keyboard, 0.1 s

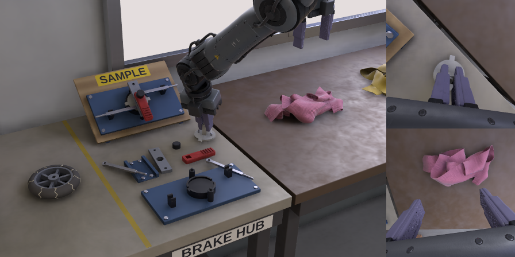R 322 521 1375, 0 100 0, 79 0 61, 94. L 35 721 1256, 15 94 31, 90 0 -43, 11. Base. Camera 759, 0 50 86, 100 0 0

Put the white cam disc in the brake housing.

L> r8 s5 e4 x11
